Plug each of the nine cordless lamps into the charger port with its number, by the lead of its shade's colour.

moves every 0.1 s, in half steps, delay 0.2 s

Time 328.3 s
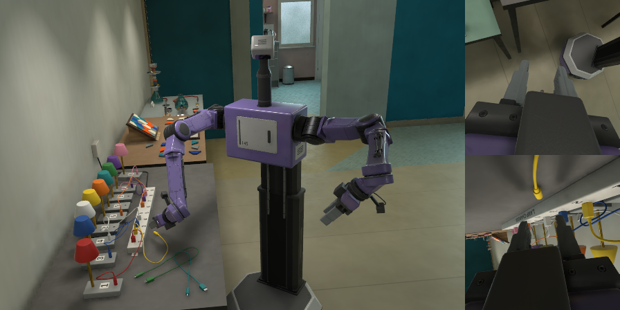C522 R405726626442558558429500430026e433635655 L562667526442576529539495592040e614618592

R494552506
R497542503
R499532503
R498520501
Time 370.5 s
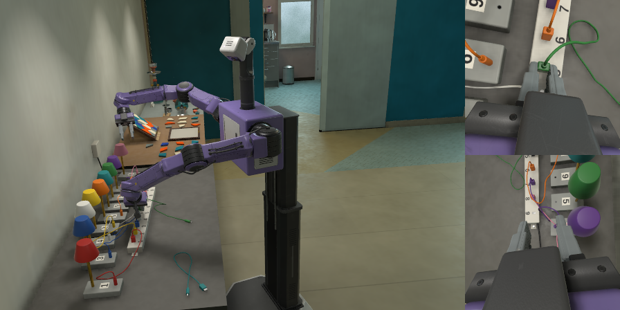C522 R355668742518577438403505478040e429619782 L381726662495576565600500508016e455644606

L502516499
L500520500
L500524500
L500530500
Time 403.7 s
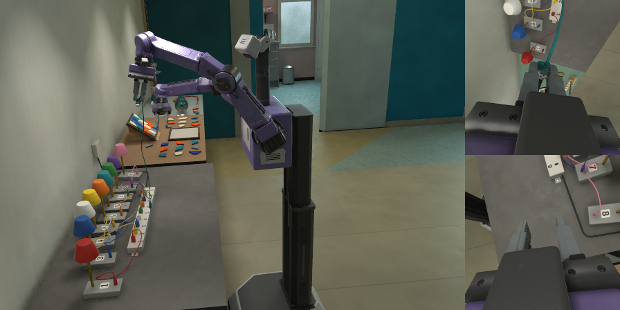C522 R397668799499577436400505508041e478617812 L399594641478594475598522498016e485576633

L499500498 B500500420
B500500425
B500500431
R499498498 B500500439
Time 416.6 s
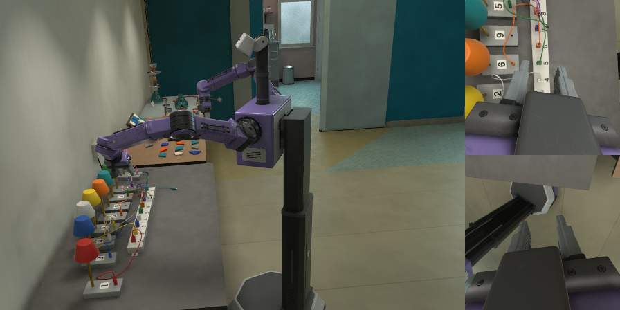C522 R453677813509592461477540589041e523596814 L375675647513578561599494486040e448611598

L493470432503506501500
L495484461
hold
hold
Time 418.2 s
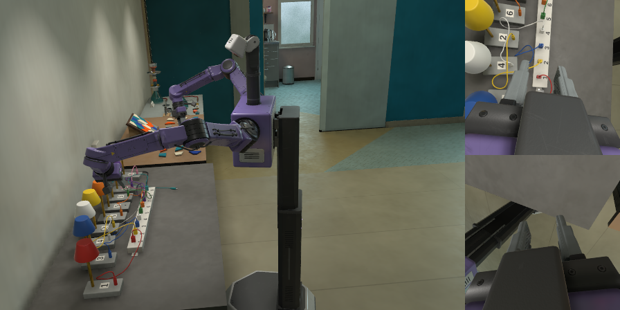C522 R416678792518591464458541581041e485596810 L381668598502577564600495503040e461613582

L501498502 B514501541
B509500526
R503500503 L501498504
R506498506 L500496506
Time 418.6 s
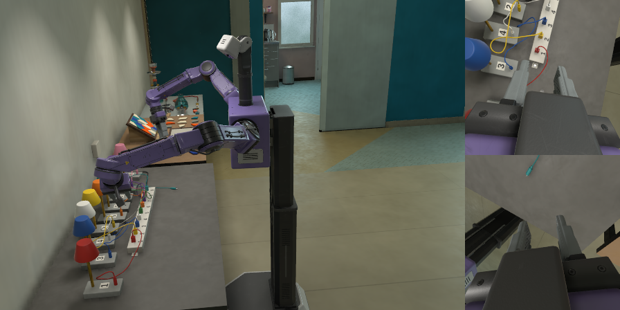C522 R393678772524591468445541573041e456596801 L392668575491576564598495520040e474613572

hold
R503500503 L499498504
hold
hold
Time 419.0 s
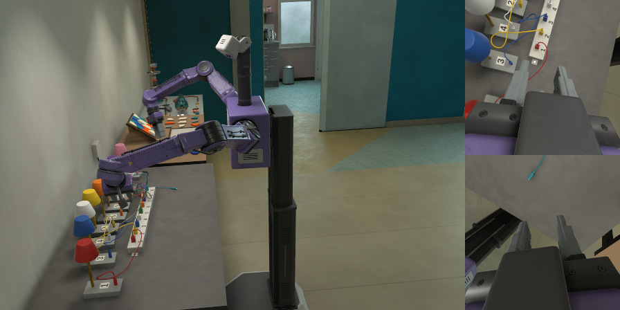C522 R393677772524591467444541572041e457596801 L392667575490577564598495521040e474613572

R499500498
hold
hold
hold
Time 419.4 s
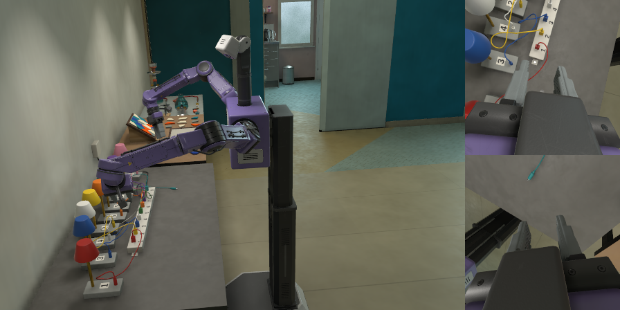C522 R393678771524591468444541572041e456596801 L392668574490577564598495521040e474613572

hold
R505504483502504495500
R512510466507510489500
R519518445512516479500
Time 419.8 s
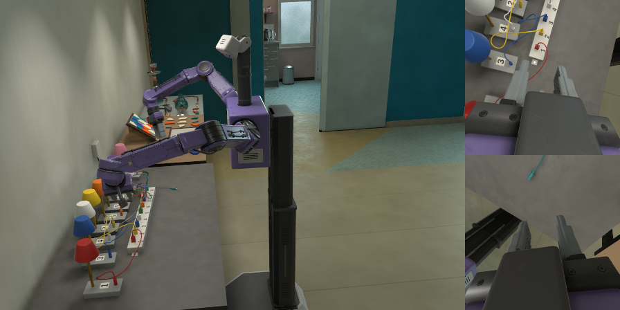C522 R393677772524591467444541572041e456596801 L392668575490577564598495521040e474613572

R524524430516522473500
R526530423519526468500
R528534422518528466500
R526536428518528466500
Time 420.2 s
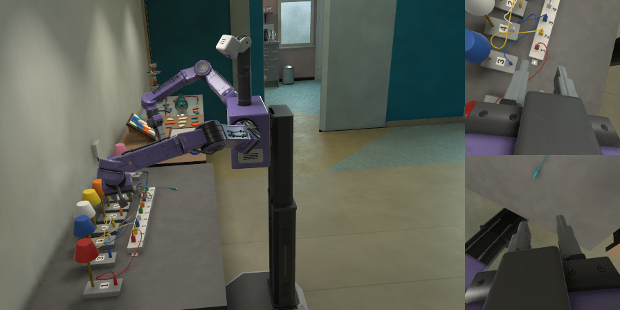C522 R395680764530590470454541578041e453594795 L392668575490577564598495521040e474613572

R525538436518528466500
R523540443518526466500
R521542450518526466500
R518544456518526466500
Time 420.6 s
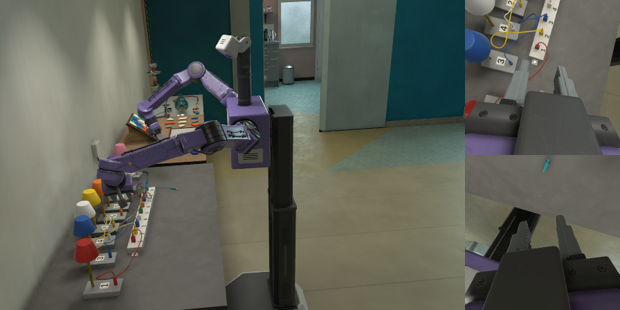C522 R399686752543586474475539589041e445594784 L392668574490577564598495521040e474613572

R516546461520524466500
R514548468520524466500
R514550472522522465500
R512554479522522465500
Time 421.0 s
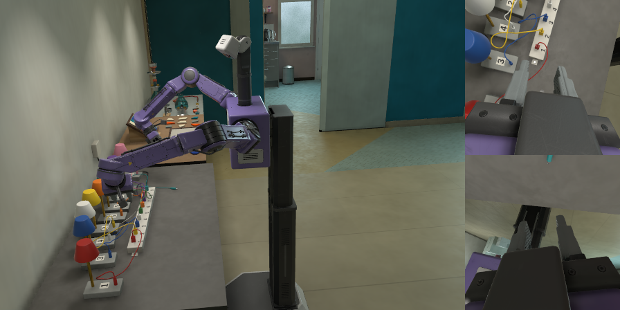C522 R403694744558578476498531595041e436602773 L392668574490577564598495521040e474613572

R511560482522522465500
R507572485524522466500
R506584487524520466500
R506598492522516471500
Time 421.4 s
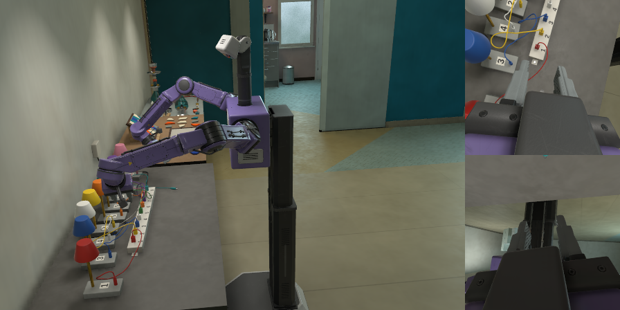C522 R405701740568569477513519597041e430610768 L392668574490577564598495521040e474613572

R506604494517512477500
R505590496510508486500
R503568497
R499538498
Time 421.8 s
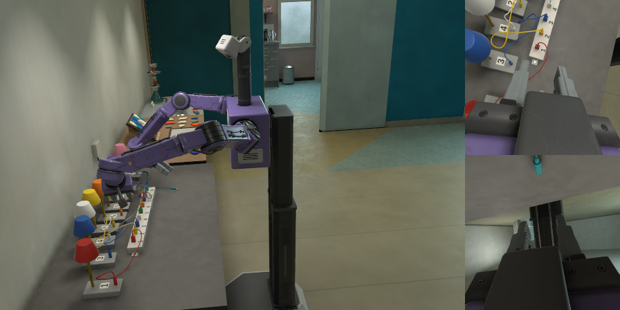C522 R405718738578558478526502597041e425633762 L392668574490577564598495521040e474613572

hold
hold
R500500500
hold
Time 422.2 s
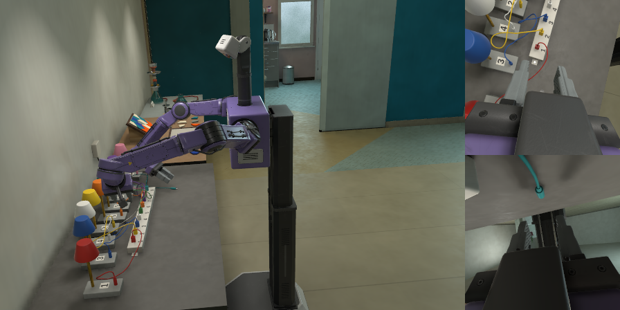C522 R406725738579557478527500596041e425639761 L392668575490577564598495521040e474613572

hold
R507518502502500499486
R513538502
R517552500
R513552500
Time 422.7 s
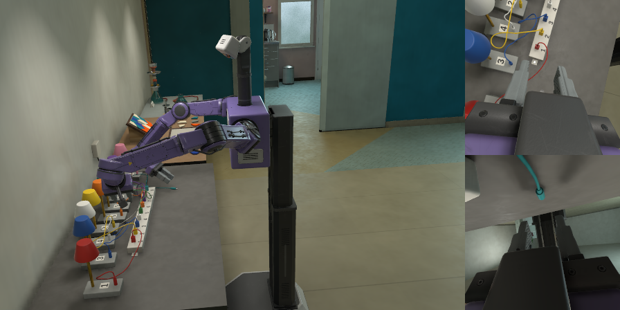C522 R406726738579557478527500596027e425639761 L392668575490577564598495521040e474613572

R506544500
R504532501
R503520501
hold
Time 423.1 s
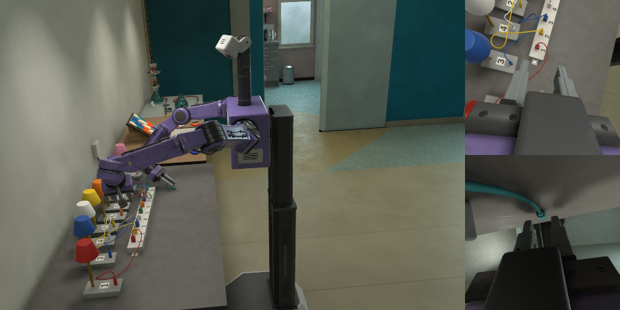C522 R408735738579557478527500596027e425646759 L392668575490577564598495521040e474613572

R500504500
hold
R500500500500500500473
hold
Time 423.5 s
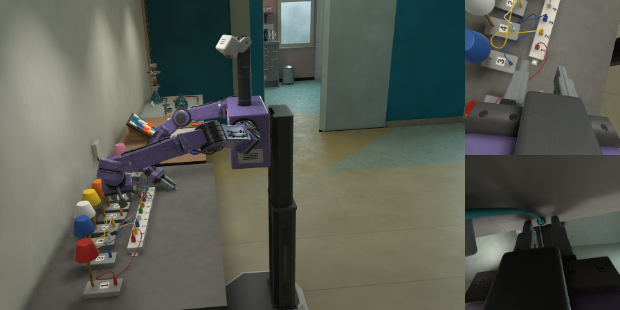C522 R408736738579557478527500596027e425647759 L392668575490577564598495521040e474613572

hold
hold
R500498500
R500486500
R500468500498498501500
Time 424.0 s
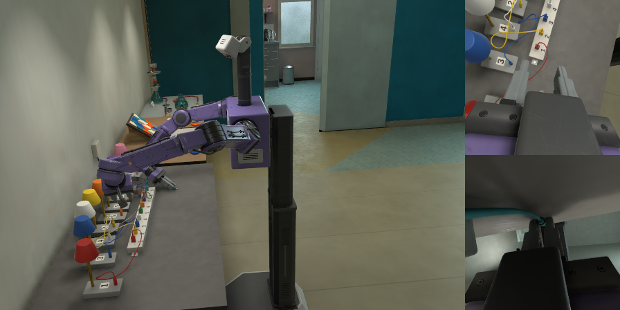C522 R408736738579557478527500596011e425647759 L392668575490577564598495521040e474613572

R500444500497498503500
R500428500496496506500
R500424500496496506500
R501432502496494506500
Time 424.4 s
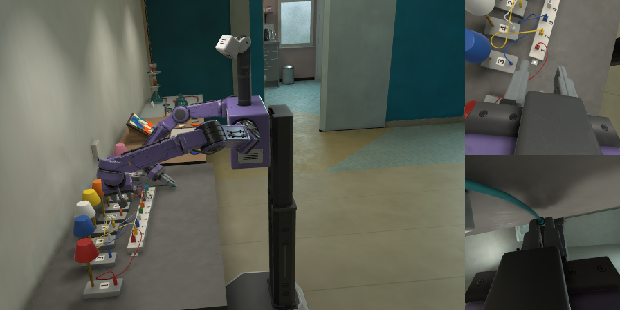C522 R408731738578558478526501597011e425643760 L392668575490577564598495521040e474613572

R501456502496496506500
R501478502497498503500
R500494500
hold
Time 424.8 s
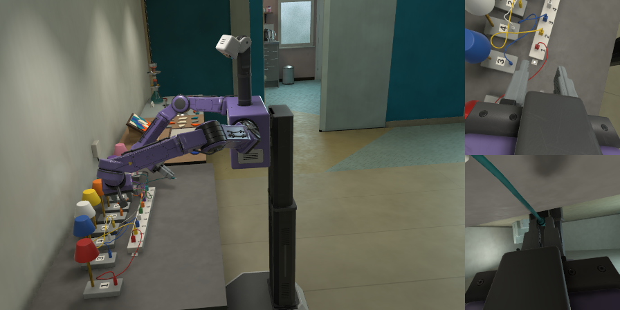C522 R408721738577561479523504597011e425629762 L392668574490577564598495521040e474613572

hold
R499474498496496506500
R499446498492492513500
R496420495487484524500
R495410491483480529500
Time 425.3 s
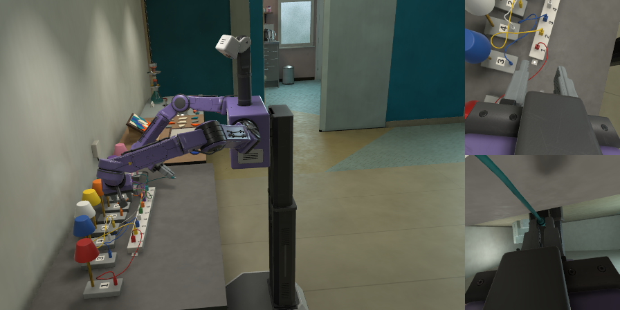C522 R408720738577561479523505597011e425628762 L392668575490577564598495521040e474613572

R491414486480476534500
R485422482480474534500
R476434472481474536500
R466442463483474536500
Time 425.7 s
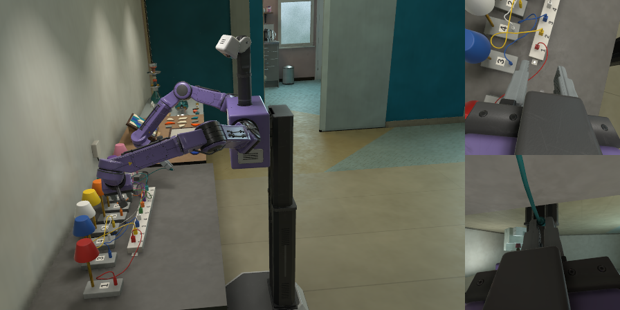C522 R407706737568570480512516598011e430612765 L392668575490577564598495521040e474613572

R455452450483474536500
R445460439483474538500
R435468427483474538500
R428476421483474538500
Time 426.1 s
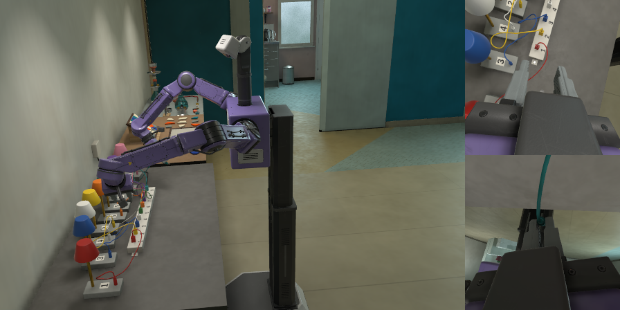C522 R401695730554582482490528596011e435600764 L392668575490577564598495521040e474613572

R426484415483474538500
R425490412481476538500
R425494412482476540500
R426498415480478541500
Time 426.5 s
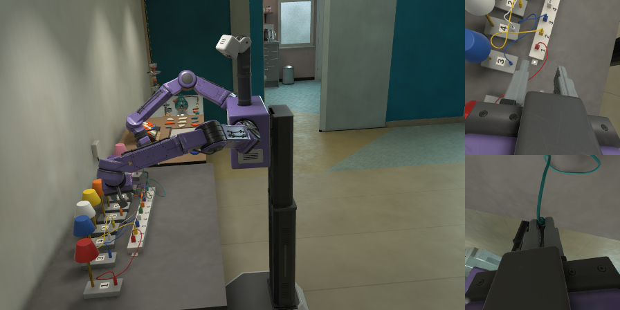C522 R391692719540589481472532591011e435600760 L392668575490577564598495521040e474613572

R433502422480478541500
R437506429480478541500
R444512437480478541500
R449516444480478541500
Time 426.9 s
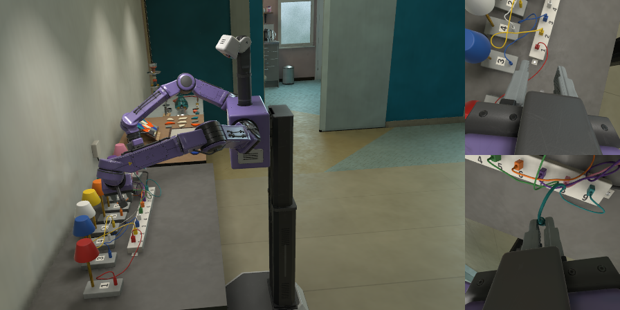C522 R379691705523594476453533582011e433603754 L392668574490577564598495521040e474613572

R457522449481476538500
R462526456481476538500
R470534462483476538500
R474540469484476539500
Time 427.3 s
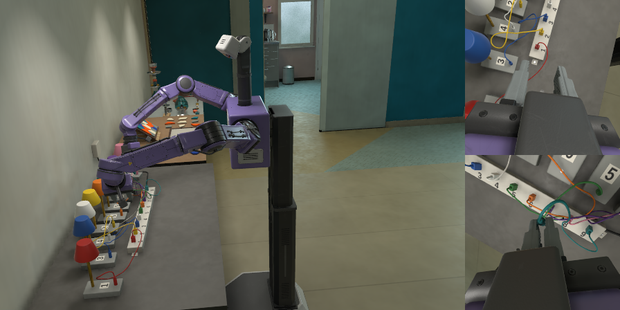C522 R369694694504594466434528570011e432606752 L392668575490577564598495521040e474613572

R478548474484474539500
R482560479486474539500
R485580482488474538500
R490598484490476537500
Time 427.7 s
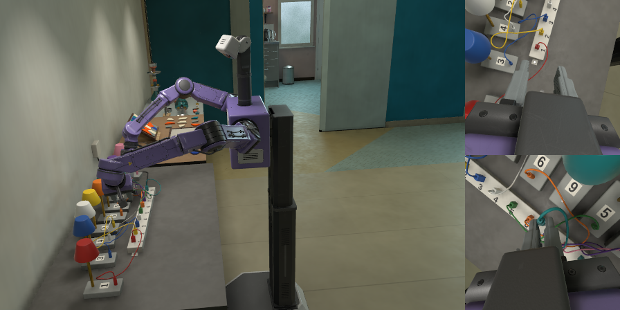C522 R365699689491590458421519559011e431608754 L392668574490577564598495521040e474613572

R494610487492480530500
R499610492493486523500
R503592497
R504566499
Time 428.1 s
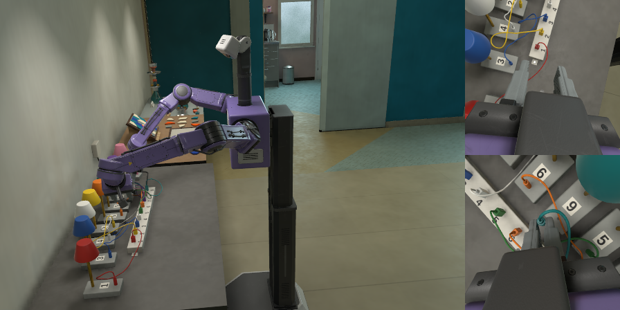C522 R363713686479584451411505546011e427618757 L392668575490577564598495521040e474613572

R497538503
R489520506
R479510512
R472504516500500500500
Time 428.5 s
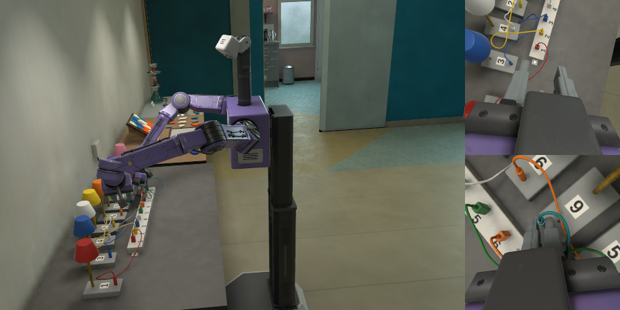C522 R363726685476582449410500543011e425629757 L392668575490577564598495521040e474613572

R472500516
R475494513
R486496507
hold
